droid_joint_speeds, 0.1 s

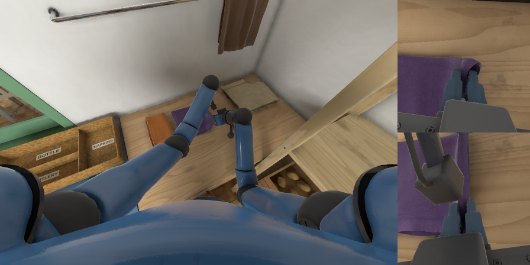R joints -6 9 119 21 -89 -18, 566 -84 867, 54 42 -73, 54 -84 -8, 11. L joints -27 45 66 -20 -91 40, 705 -20 868, 44 16 -88, 29 -96 -3, 10. Torso joints 552. Base. Head 0 58. Camera 100 0 1464, 53 0 -85, 0 -100 0

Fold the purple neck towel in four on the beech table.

[-0.20, 0.02, 0.16, -0.22, -0.08, 0.11, 0.94, 0.14, -0.14, 0.44, 0.24, -0.16, -0.10, 0.94, 0.000, 0.000, 0.000, 0.00, 0.00, 0.00]
